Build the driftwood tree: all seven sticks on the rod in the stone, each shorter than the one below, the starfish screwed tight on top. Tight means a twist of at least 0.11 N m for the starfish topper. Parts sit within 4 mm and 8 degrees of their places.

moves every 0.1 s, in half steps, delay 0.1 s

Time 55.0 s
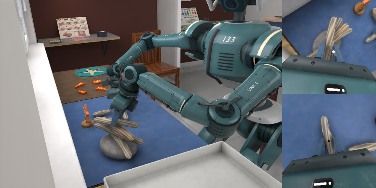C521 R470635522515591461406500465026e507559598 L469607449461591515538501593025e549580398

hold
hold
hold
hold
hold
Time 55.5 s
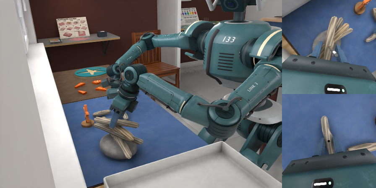C521 R470635522515591461406500465026e507559598 L469608449461591515538501593044e549580398

hold
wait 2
R499490498 L505490498
R499476494 L510480493
R496460482500506500500 L517468479
R493450470500512500500 L523462464
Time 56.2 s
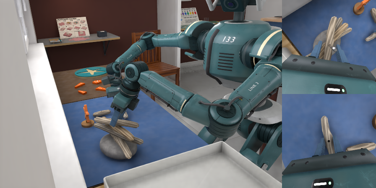C521 R469630521515591461406501466026e506558598 L471604447461591515538501593044e550579396

R490440456498522501500e488478488 L531462441
R488438448498532501500 L534468424
R488438442500536500500 L535482415
R489442439500536500500 L533498411499502498500
R490444437500536500500 L532514408
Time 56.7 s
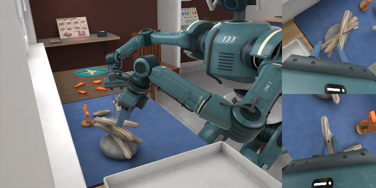C521 R466614507503591458400500493026e502553593 L479597427461591515538501592044e561576383

R492444436497536499500 L530524408
R492446436497538499500 L527534412
R492446436500538500500 L525540417
R493448435500536500500e475462448 L521540428
R495448434500536500500e477464447 L516536443
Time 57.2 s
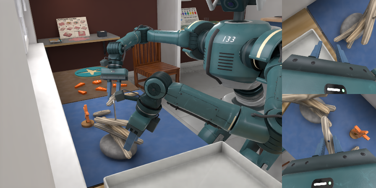C521 R463600490489591459404500526026e496546582 L486606405462591516538500592044e576578375

R498450435500538500500e478466440 L512528462498500501500
R500452435500538500500 L506518478
R503456433498536501500 L504510489
R504456430498536501500
R509456431500536500500 L500500500
